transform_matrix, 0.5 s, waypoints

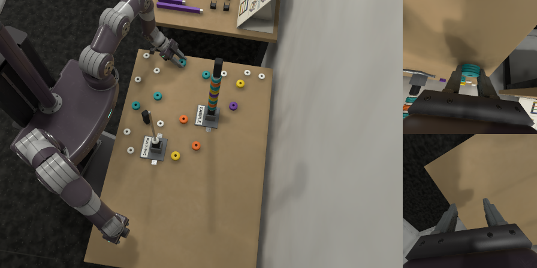R 387 -312 163, 0 0 -100, 0 100 0, 60. L 243 554 19, 71 4 -71, -6 100 -1, 37. Base. Camera 682 -371 1568, -12 36 -93, 92 40 4
right matrix: -1.000 0.000 -0.002 0.387 0.000 1.000 -0.001 -0.312 0.002 -0.001 -1.000 0.163; gripper: 0.060
left matrix: -0.706 -0.059 0.706 0.243 -0.047 0.998 0.037 0.554 -0.707 -0.007 -0.707 0.019; gripper: 0.037
base: 0.000 0.000 0.000

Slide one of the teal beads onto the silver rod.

right matrix: -1.000 0.000 -0.001 0.387 0.000 1.000 0.000 -0.312 0.001 0.000 -1.000 0.163
left matrix: -0.646 0.387 0.658 0.275 0.266 0.922 -0.281 0.449 -0.716 -0.006 -0.698 0.159; gripper: 0.028
